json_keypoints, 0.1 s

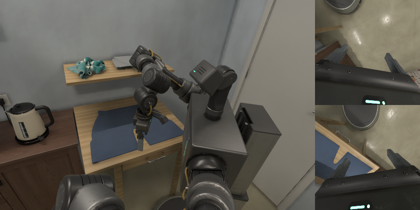R 317 26 1084, 0 0 -100, 0 100 0, 110. L 369 442 1029, 0 0 -100, 0 100 0, 110. Base. Camera 207 572 1623, 10 -84 -54, -98 -16 7
{"right": {"points": [317.3, 26.1, 1203.9, 317.1, -39.1, 1084.1, 317.1, 90.9, 1083.8]}, "left": {"points": [369.5, 441.9, 1149.3, 369.3, 506.7, 1029.3, 369.4, 376.7, 1029.4]}, "base": [0.0, 0.0, 0.000]}

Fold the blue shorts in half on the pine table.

{"right": {"points": [315.5, 25.0, 1204.5, 315.5, -40.0, 1084.5, 315.5, 90.0, 1084.5]}, "left": {"points": [368.7, 440.7, 1150.2, 368.7, 505.7, 1030.2, 368.7, 375.7, 1030.2]}, "base": [0.2, 0.0, -0.084]}
